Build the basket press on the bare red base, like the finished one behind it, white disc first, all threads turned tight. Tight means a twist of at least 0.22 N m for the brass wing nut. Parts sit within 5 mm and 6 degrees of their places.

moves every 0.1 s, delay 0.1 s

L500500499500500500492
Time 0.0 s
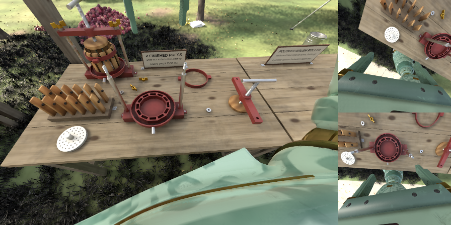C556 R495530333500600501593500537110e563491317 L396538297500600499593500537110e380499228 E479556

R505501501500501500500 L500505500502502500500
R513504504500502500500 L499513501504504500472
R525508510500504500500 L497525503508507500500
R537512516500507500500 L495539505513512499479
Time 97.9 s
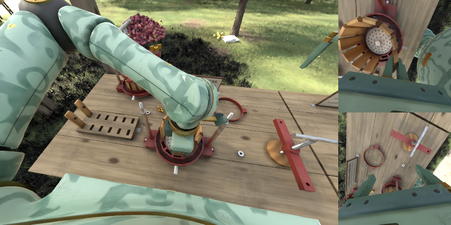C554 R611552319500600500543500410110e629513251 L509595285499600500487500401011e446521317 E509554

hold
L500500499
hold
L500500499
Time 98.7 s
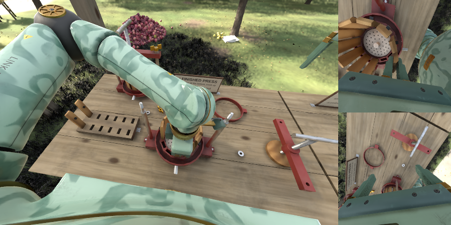C554 R611552319500600500543500410110e629513251 L509599285500600499486499401011e447526318 E509554

L499513499
L499512499
L500506499
hold
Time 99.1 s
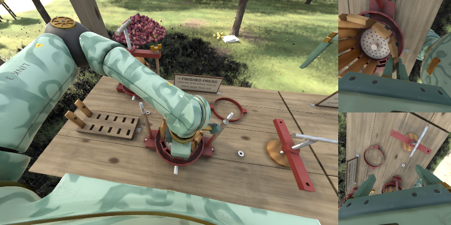C554 R611552319500600500543500410110e629513251 L509605285500600499486499401011e448531318 E509554

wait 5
L499500499
hold
hold
L499499499499500500500
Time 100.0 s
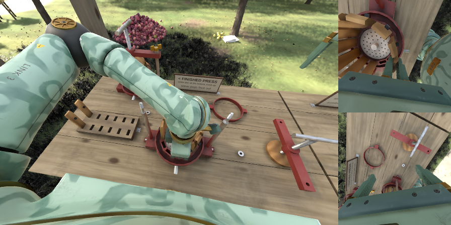C554 R611552319500600500543500410110e629513251 L509605285500600500486500401011e448531318 E509554

L499499499500500500515
L500500499500500500500
hold
hold
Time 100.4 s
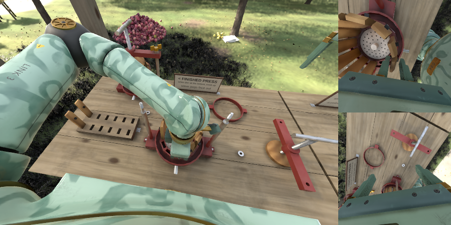C554 R611552319500600500543500410110e629513251 L509605284501600500486500401026e448531319 E509554

L499494500
L499486500
L498474500500498500500
L495460501500495500500
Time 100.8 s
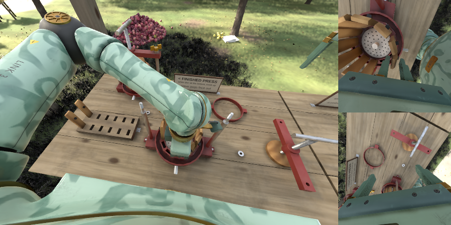C554 R611552319500600500543500410110e629513251 L509600285501600499486499401026e447529318 E509554

L484457505500486500500e477466494
L468465511500473500500
L456477515500463501500
L451486517499458501500
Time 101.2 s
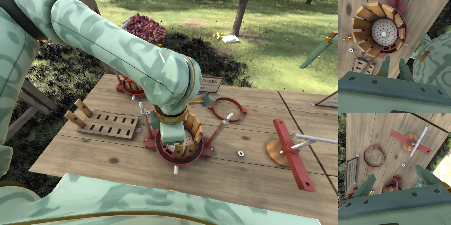C554 R611552319500600500543500410110e629513251 L499584288501600500516500401026e436515315 E509554

L450493518499457501500
L449497518500459501500
L448500517500463501500
L448502517500468501500
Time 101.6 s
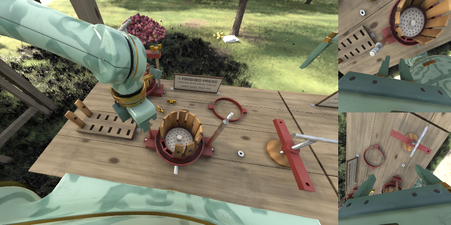C554 R611552319500600500543500410110e629513251 L477581296501600499571499430026e410508306 E509554

L448503517500473501500
L448504517500478501500
L448505517500483501500
L448507517500487501500
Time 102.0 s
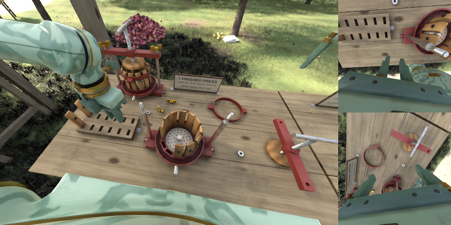C554 R611552319500600500543500410110e630513251 L455583304501600499592499461026e387513292 E509554

L447508517500490501500
L448508516500493501500
L449509515500496502500
L448510516500498502500
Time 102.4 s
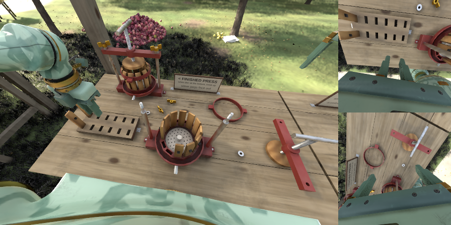C554 R611552319500600500543500410110e630513251 L432586311501600499597499474026e371526275 E509554

L448510516500499501500
L448511516500499501500
L447512516500498501500
L448512516501497501500
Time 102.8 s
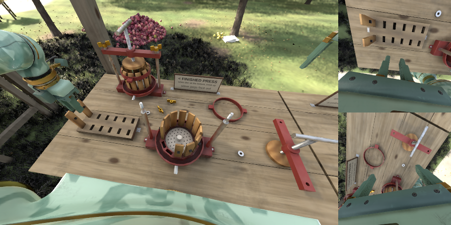C554 R611552319500600500543500410110e630513251 L413590317501600499597499476026e366536262 E509554

L450516515501496502500
L453523514500493502500
L465525510500493501500
L481523505500496501500
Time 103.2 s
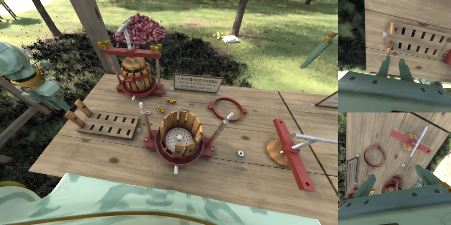C554 R611552319500600500543500410110e630513251 L389598324501600499599499484026e364539257 E509554

L492516502
L498507500
hold
hold
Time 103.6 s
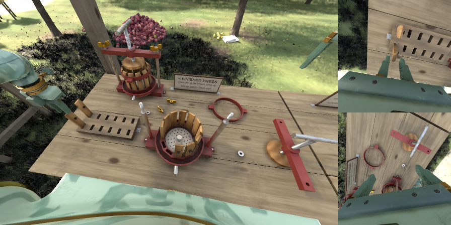C554 R611552319500600500543500410110e629513251 L386604325500600499599500486026e364540258 E509554

hold
L500506500501499500500
L500513501
L500518500
L500521500500500501500
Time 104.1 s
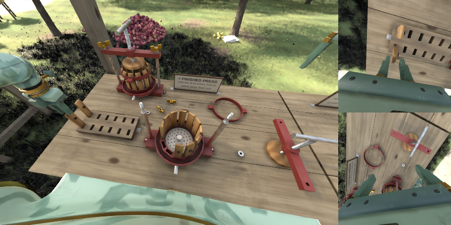C554 R611552319500600500543500410110e629513251 L386606325500600499599500487026e364540258 E509554

L499519500
L500514500500500500474
L500507500
hold
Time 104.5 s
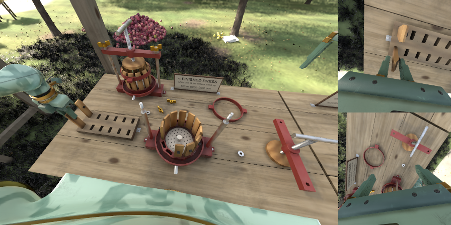C554 R611552319500600500543500410110e629513251 L386615326499600499599501487018e365540260 E509554

L499501499
L499500499
L499493499
L500483500
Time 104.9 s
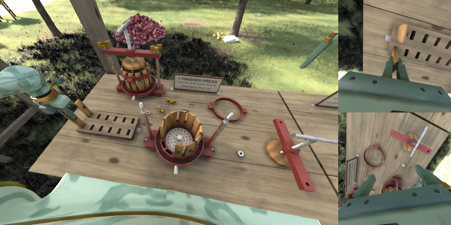C554 R611552319500600500543500410110e629513251 L386615325500600499599500487011e365540260 E509554

L501474499
L505467498500501501500
L518464495500504500500
L531466492500507500500
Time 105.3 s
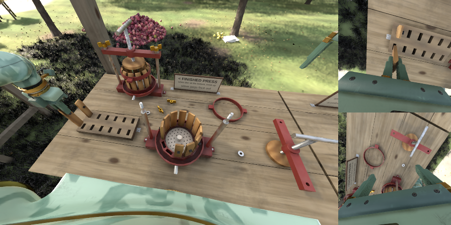C554 R611552319500600500543500410110e630513251 L388603325499600500599501485011e364540258 E509554

L541472490500510500500
L547478488499512500500
L549484488499512499500
L551487488499512499500
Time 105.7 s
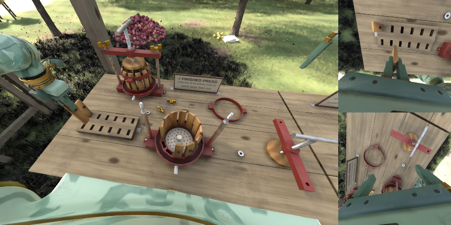C554 R611552319500600500543500410110e629513251 L406591321498600500595502470011e365537261 E509554

L551489486499513500500
L552490485500514500500
L551490485500516499500
L551490484499518499500
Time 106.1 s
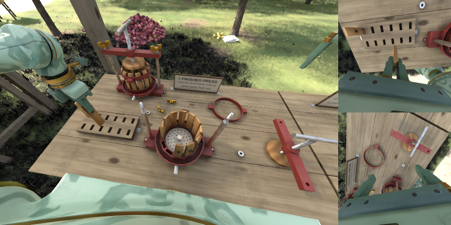C554 R611552319500600500543500410110e629513251 L429587315498600501587502452011e369532272 E509554

L550491482499520499500e524478534
L550491480499522499500
L548490478499526499500
L547491476500530499500
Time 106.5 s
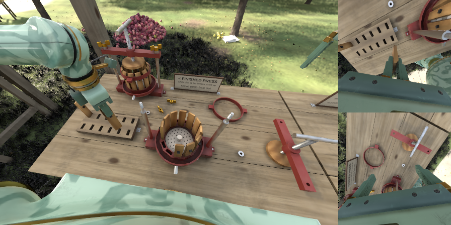C554 R611552319500600500543500410110e629513251 L448583308499600500571501430011e380522287 E509554

L547494474500534499500
L548496474499536500500
L549499476499539500500
L550504479499541499500
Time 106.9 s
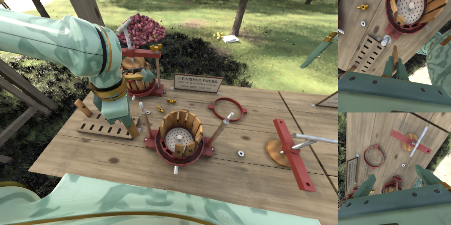C554 R611552319500600500543500410110e629513251 L471580297498600501521501402011e398515302 E509554

L549510483499542499500
L549516486499542499500
L544524490499538499500
L537530492500533499500e542538514
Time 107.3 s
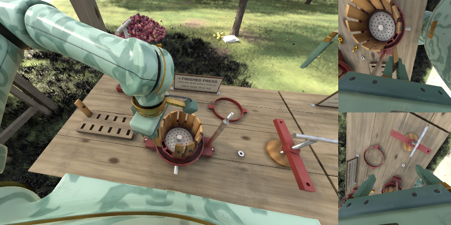C554 R611552319500600500543500410110e629513251 L492585290499600500460500408011e423519315 E509554

L522528495500520499500
L508521498500507499500
L501512499
hold
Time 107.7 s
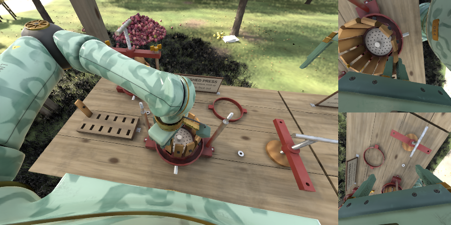C554 R611552319500600500543500410110e629513251 L500596289500600500439500421011e435532319 E509554

hold
hold
L500503499
L500507498500501499500
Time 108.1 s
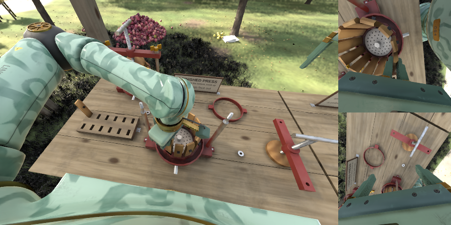C554 R611552319500600500543500410110e629513251 L500597289500600500439500421011e435533319 E509554

L500511499
L499513500500500500500
L500513500
L500511499
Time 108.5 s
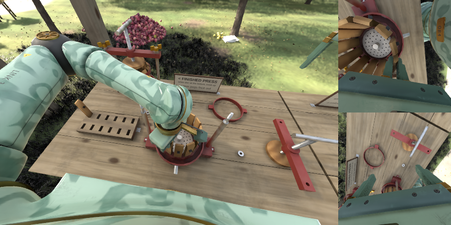C554 R611552319500600500543500410110e629513251 L500602289500600500438500421011e435537319 E509554

L500507499
hold
hold
hold
L499499500500500500515
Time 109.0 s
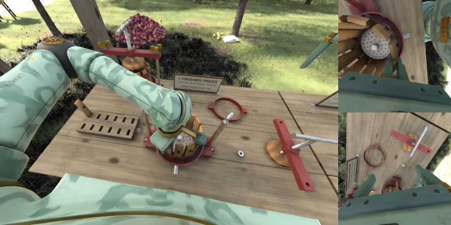C554 R611552319500600500543500410110e629513251 L501604288501600500438500421011e436539319 E509554

hold
hold
hold
L500495500
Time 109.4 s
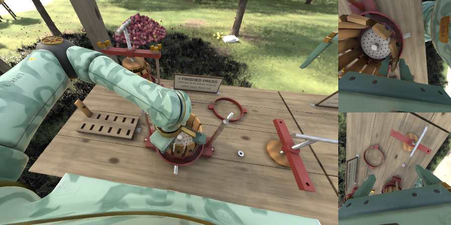C554 R611552319500600500543500410110e629513251 L500604288501600500438500421026e435539319 E509554

L500486500
L499472502
L498458506e492470498
L495458518499501500500
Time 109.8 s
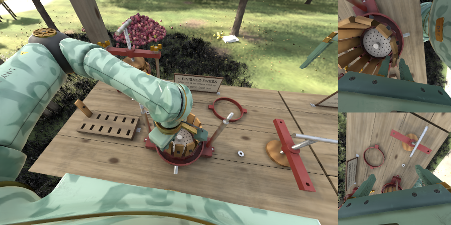C554 R611552319500600500543500410110e629513251 L500598289501600500438500421026e435534319 E509554

L490469535499502500500
L485482546500502500500
L482493550500503500500
L477499548500506500500
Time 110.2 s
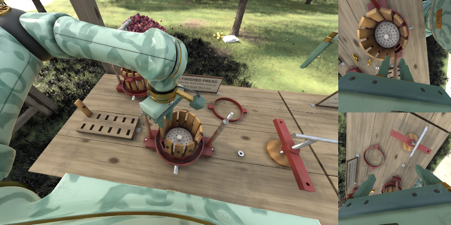C554 R611552319500600500543500410110e629513251 L496584303501600499437500423026e425526317 E509554

L468501545501510500500
L460503536501514500500
L453504526501518500500
L448505519501520501500
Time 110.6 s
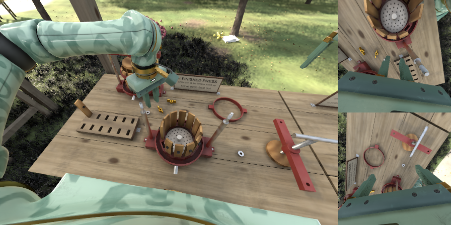C554 R611552319500600500543500410110e629513251 L485584321501600499428500431026e410532313 E509554

L446505514500520501500
L446505512500518500500
L446505511500517500500
L446505510501516501500
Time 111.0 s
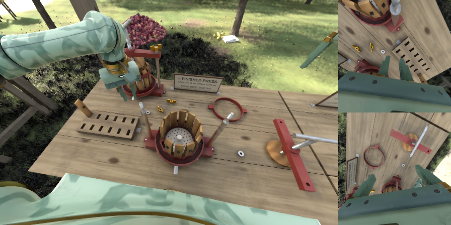C554 R611552319500600500543500410110e629513251 L459586329501600499409500458026e392538302 E509554

L446505511501514501500
L447505511500513500500
L446505510500513500500
L446505510500512501500
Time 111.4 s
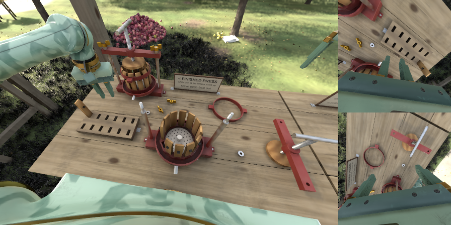C554 R611552319500600500543500410110e629513251 L438588334500600499403500476026e379542289 E509554

L446505510501512501500
L447507510501512500500
L447509511500512500500
L449514510500511501500
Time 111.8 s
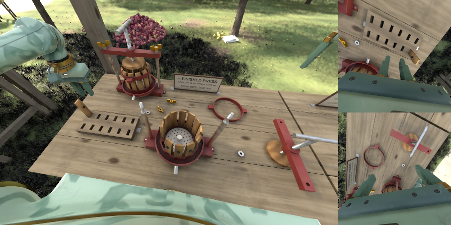C554 R611552319500600500543500410110e629513251 L410591339500600499400500497026e372542278 E509554

L453521509501510501500
L464523507501508500500
L481522504
L494516502501502501500
